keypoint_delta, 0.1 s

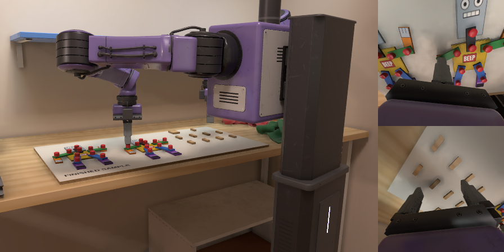R 90 235 1363, 0 100 -1, -5 -1 -100, 94. L -207 274 1124, 0 100 0, 98 0 22, 0. Base. Camera 321, 0 19 98, 100 -1 0

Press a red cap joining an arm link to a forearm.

R500500500 L500511499501500499501500499
